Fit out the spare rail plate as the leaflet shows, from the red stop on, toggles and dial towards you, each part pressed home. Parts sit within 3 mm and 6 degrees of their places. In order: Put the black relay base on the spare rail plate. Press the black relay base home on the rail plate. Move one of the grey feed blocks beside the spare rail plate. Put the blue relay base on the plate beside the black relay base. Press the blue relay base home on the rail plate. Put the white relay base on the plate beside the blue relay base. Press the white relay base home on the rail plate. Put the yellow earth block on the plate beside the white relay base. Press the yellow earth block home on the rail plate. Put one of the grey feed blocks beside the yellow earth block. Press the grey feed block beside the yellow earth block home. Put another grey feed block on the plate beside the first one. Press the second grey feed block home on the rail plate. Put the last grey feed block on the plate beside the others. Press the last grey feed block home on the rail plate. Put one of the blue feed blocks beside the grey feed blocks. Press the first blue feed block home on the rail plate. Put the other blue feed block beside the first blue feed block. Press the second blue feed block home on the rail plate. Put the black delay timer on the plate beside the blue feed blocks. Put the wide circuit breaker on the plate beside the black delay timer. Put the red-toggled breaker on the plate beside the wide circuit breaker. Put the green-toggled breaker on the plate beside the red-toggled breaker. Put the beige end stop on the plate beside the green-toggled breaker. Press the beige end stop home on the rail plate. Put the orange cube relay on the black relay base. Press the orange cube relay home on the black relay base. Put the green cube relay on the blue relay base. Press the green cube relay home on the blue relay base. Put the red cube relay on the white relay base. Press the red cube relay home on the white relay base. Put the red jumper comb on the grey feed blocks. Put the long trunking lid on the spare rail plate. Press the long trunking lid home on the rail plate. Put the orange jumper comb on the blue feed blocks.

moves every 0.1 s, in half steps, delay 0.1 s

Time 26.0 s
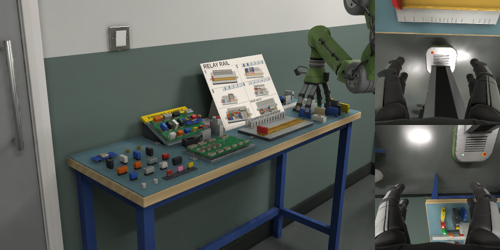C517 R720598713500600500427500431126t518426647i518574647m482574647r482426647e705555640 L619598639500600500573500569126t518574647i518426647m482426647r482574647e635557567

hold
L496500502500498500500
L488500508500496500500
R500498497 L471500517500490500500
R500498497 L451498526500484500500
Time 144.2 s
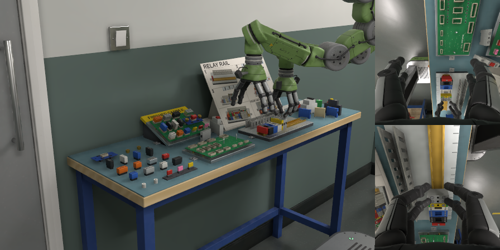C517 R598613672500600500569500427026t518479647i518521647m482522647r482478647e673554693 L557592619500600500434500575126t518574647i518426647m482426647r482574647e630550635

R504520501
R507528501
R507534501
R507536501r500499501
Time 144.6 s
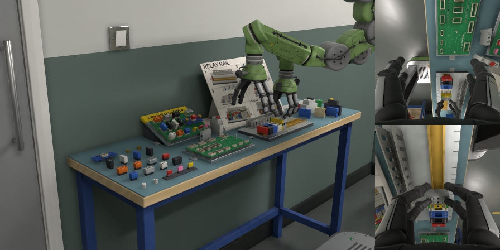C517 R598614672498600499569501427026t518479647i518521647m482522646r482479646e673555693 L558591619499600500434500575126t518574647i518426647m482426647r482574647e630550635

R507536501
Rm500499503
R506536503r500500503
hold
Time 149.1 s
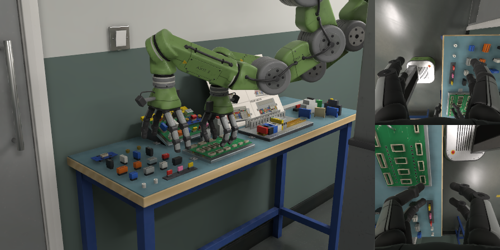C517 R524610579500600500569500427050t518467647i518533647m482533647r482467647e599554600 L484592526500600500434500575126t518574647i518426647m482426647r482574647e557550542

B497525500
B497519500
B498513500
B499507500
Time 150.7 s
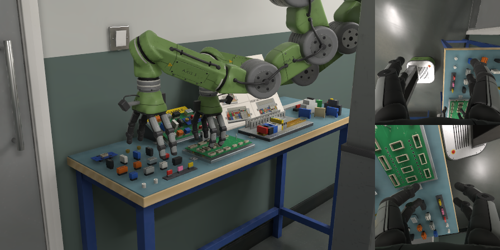C517 R517610583501600500546500411069t518457647i518542647m482543647r482457647e592556596 L476592516500600500434500575126t518574647i518426647m482426647r482574647e549550531

R509498616501566496500
R509498616503566494500
R510498617503566494500
R510500617501566496500
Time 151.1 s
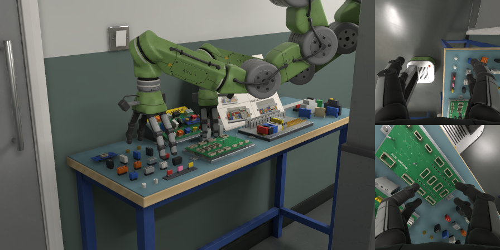C517 R519610607505600500500500400070t518457647i518543647m482543647r482457647e593556605 L476592516500600500434500575126t518574647i518426647m482426647r482574647e548550531

R510502614500564497500
R510512603498558496500
R508522587500548497500
R506524561500534497500
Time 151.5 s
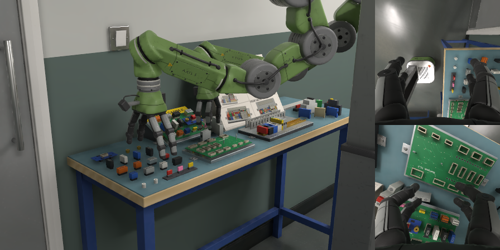C517 R520611630507600496456500410070t518457647i518543647m482543647r482457647e591555615 L476592516500600500434500575126t518574647i518426647m482426647r482574647e549550531

R505518538500522500500
R505510515
hold
hold
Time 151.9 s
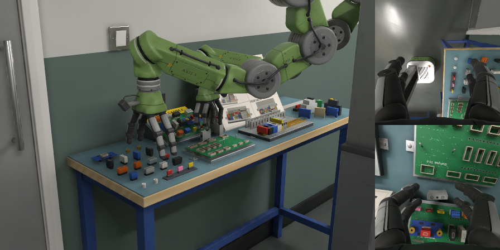C517 R521615640507600494440500420070t518457647i518543647m482543647r482457647e590555620 L476592516500600500434500575126t518574647i518426647m482426647r482574647e548550531

R503498500
R501500501
R501510501500504500500
R500520500500506500500
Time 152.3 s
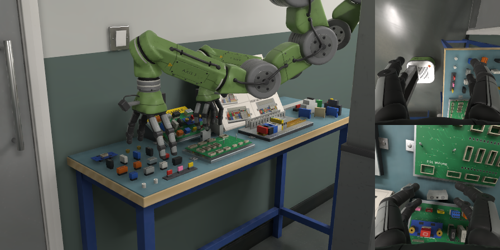C517 R521615640507600495441500420070t518457647i518543647m482543647r482457647e590555620 L476592516500600500434500575126t518574647i518426647m482426647r482574647e549550531

R501526501
R501528501501502501500
R503522500
R503514500
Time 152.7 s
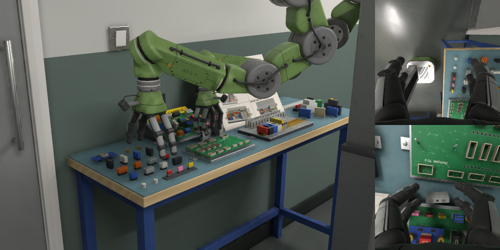C517 R520620640507600495438500421070t518457647i518543647m482543647r482457647e590555620 L476592516500600500434500575126t518574647i518426647m482426647r482574647e549550531

R503506500
hold
hold
hold
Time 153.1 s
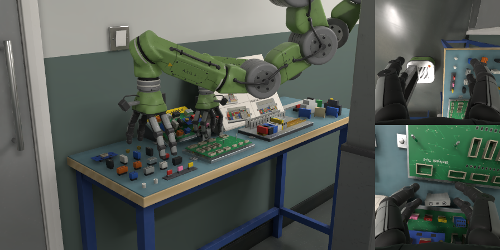C517 R520623640507600495438500421070t518457647i518543647m482543647r482457647e590556620 L476592516500600500434500575126t518574647i518426647m482426647r482574647e549550531

Rm500488500r500512500
hold
hold
hold
Rm500495500r500505500
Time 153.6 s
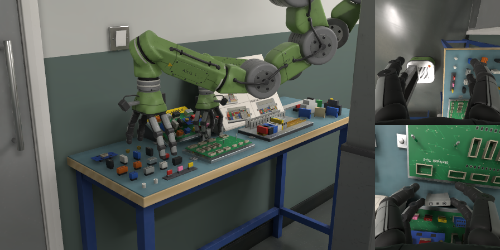C517 R520623640507600495438500421070t518457647i518543647m482533647r482466647e590556620 L476592516500600500434500575126t518574647i518426647m482426647r482574647e549550531

Rm500493499r500507499
Rm500491499r500510498
Rm500489498r500511497
Rm500488498r500512497
Rm500486497r500513497
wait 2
R503486500
